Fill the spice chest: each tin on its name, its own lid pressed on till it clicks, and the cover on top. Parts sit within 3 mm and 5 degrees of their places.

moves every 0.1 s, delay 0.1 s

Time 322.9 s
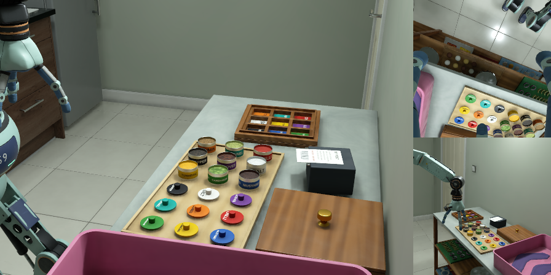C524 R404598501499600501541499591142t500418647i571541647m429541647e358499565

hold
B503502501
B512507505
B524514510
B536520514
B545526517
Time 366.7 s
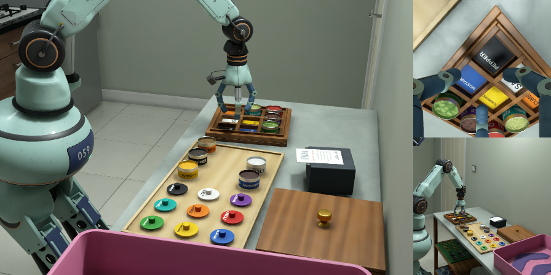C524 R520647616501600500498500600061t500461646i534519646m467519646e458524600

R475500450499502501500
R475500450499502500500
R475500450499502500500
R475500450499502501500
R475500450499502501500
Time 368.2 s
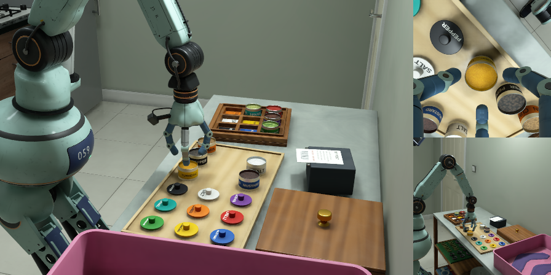C524 R485649549501600500506500600061t500461646i534519646m467519646e442513570

hold
R500505501
R500510501
R501513501
R501514501
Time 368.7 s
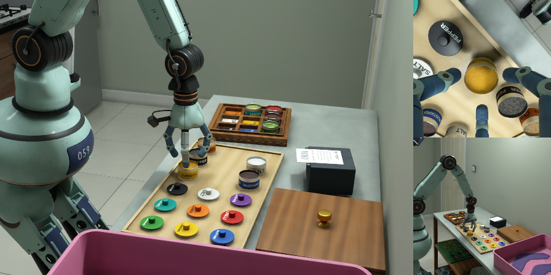C524 R485651549500600500506500600061t500461646i534519646m467519646e443514570

R500512500
R500509500t500505500i495498500m504498500
R500505500t500511500i490495500m510495500
R500503500t500511500i490494500
Rt500502500i497498500m502499500
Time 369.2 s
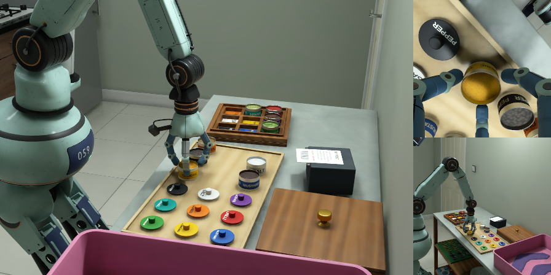C524 R486656550500600500506500600052t500466646i530517646m470517646e447517568

Rt500504498i493496497m506496497
Rt500508497i488493495m511493496
R500501500t500510497i487492495m513492496
Rt500509497i488493496m512493496
hold
R500500500i489493496
R500496500
R500491501
R502483504
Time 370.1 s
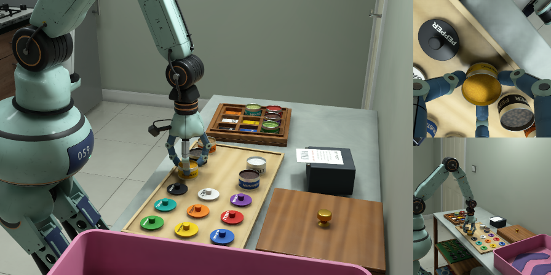C524 R486656550500600500506500600047t500468646i527516646m473516646e447517568

R505477509
R511475519
R516478529501499501500
R521487538
R525495543500498500500
